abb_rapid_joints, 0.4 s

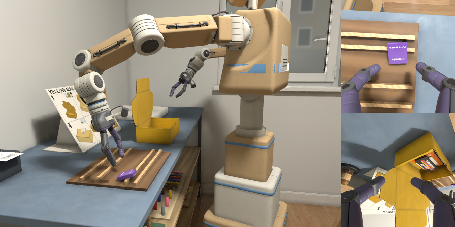R joints 83 47 -91 103 -43 -1 -10, 469 -140 191, 31 59 -75, -89 46 0, 44, tips 0 -30 146, 0 30 147. L joints 89 57 -128 48 -79 29 12, 272 587 80, -31 -11 -94, -39 92 3, 61, tips 0 39 146, 0 -39 146. Torso joints 558. Base. Camera -266 1194 362, 49 -85 -18, -87 -50 -1
T_ROB_R: MoveAbsJ [82.5,46.5,-90.6,103.0,-43.2,-0.9,-9.6], vmax, fine, tool0;
T_ROB_R: g_MoveTo 43.5;
T_ROB_R: Set_thumb [0.0,-30.5,145.8];
T_ROB_R: Set_index [0.0,29.7,146.6];
T_ROB_L: MoveAbsJ [88.7,56.6,-127.9,47.7,-78.7,28.7,12.4], vmax, fine, tool0;
T_ROB_L: g_MoveTo 61.2;
T_ROB_L: Set_thumb [0.0,39.1,145.9];
T_ROB_L: Set_index [0.0,-38.6,146.4];
Set_torso [558.5];
Set_base [0.0,0.0,0.0];

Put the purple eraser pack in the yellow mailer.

T_ROB_R: g_MoveTo 44.0;
T_ROB_R: Set_thumb [0.0,-30.7,145.9];
T_ROB_R: Set_index [0.0,30.2,146.1];
T_ROB_L: MoveAbsJ [86.8,57.5,-126.5,49.4,-76.8,27.5,14.0], vmax, fine, tool0;
T_ROB_L: g_MoveTo 61.4;
T_ROB_L: Set_thumb [0.0,39.6,145.9];
T_ROB_L: Set_index [0.0,-39.1,146.4];
